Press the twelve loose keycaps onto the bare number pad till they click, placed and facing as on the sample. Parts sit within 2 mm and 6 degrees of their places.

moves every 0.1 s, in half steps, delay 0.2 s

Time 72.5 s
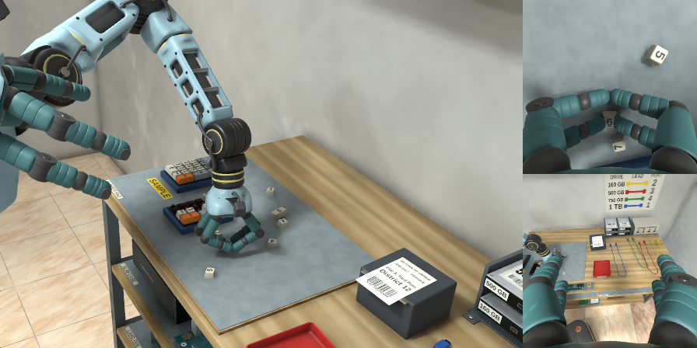C528 R461560376578548540545501411112t519434631i519566631m481566631r481434631e389595317 L493673491506598480404500473000t519506610i519492609m481487609r481512609e445570540

Lm500504499
Lm500503499r500497499
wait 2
L497500501
L497498501
L497492501
L497486501
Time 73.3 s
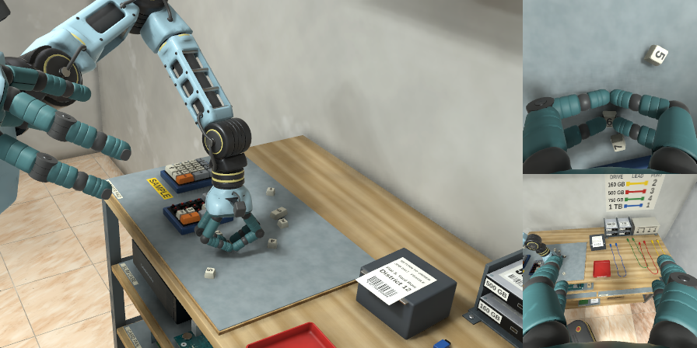C528 R461560376578548540545501411112t519434631i519566631m481566631r481434631e389595317 L493673491506598480404500473000t519506609i519493608m481489609r481511609e445570540

L498478503500494500500
L497472505500486500500
L495472511500472500500
L493472517500460500500
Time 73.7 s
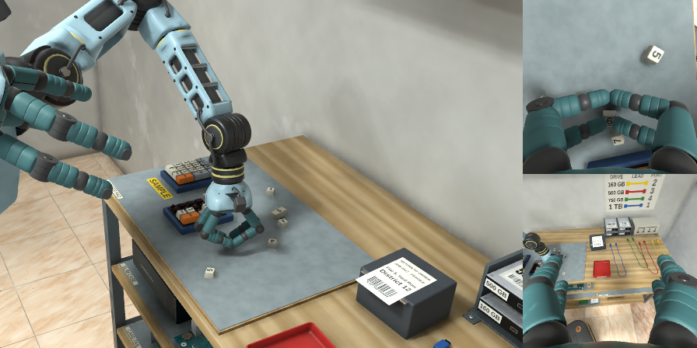C528 R462560377578548540545501411112t519434631i519566631m481566631r481434631e389595317 L493670492506598480404500471000t519506609i519493608m481489609r481511609e444568540

L490476525500450500500
L491476528500446500500
L490480529500446500500e469468496
L489484527500448500500e473472496
